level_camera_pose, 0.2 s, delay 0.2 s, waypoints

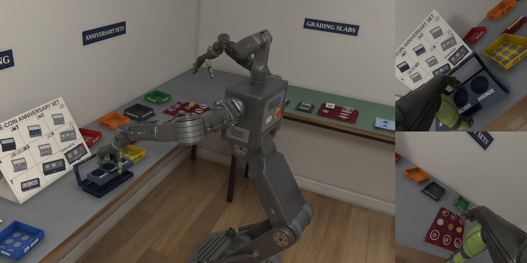R 71 667 2041, 0 100 0, -83 0 57, 96, tips 15 -12 123, 21 106 124, 4 106 125, -13 107 122, -28 104 102. L -294 852 1335, 1 100 -2, 85 -2 -53, 71, tips 15 -4 125, 23 -90 126, 6 -90 125, -10 -42 56, -22 -41 51. Base. Camera 944, 3 45 89, 100 -6 0
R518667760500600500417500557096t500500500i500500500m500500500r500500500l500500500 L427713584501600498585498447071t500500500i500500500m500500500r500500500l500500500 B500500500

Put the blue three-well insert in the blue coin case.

L423719580501600498584498446056t500479499i499510500m500512499r499501501 B500499500
